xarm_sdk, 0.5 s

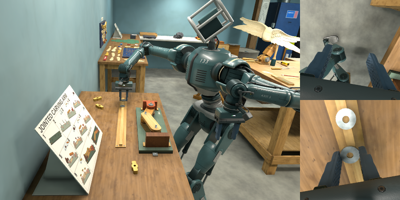R 409 -349 45, 0 0 -100, 92 -39 0, 30. L 272 420 158, 0 0 -100, 94 -34 0, 60. Base. Camera 957 973 631, -46 -80 -38, -88 47 6
right.set_servo_cartesian([408.8, -348.6, 44.8, 179.9, -0.3, 66.8])
right.set_gripper_position(235)
left.set_servo_cartesian([271.9, 420.1, 157.6, -180.0, 0.0, 69.9])
left.set_gripper_position(464)
base.move(0.0, 0.0, 0.0)

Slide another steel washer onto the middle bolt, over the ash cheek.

right.set_servo_cartesian([409.1, -230.7, 76.4, 180.0, -0.3, 66.8])
right.set_gripper_position(7)
left.set_servo_cartesian([271.7, 420.3, 157.1, -180.0, 0.0, 69.9])
